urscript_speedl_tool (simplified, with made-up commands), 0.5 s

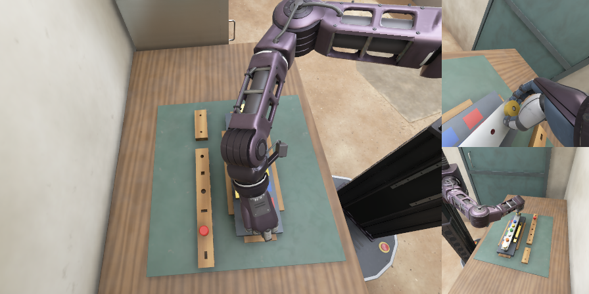R 71 521 91, 0 100 0, 32 0 -95, 27, tips 13 19 105, 20 58 106, 5 59 105, -8 34 56, -18 33 50. Base. Camera 599, -3 89 46, 100 3 0

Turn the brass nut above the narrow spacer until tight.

speedl(in_tool([0.000, 0.000, 0.000, 0.00, -0.01, 0.03]), a=5)
rq_move(231)
set_thumb([0.008, 0.061, -0.029])
set_index([-0.004, -0.028, -0.012])
set_middle([-0.001, -0.028, -0.014])
set_ring([0.000, 0.000, -0.007])
set_little([0.001, 0.001, -0.004])
set_base([0.000, 0.000, 0.000])
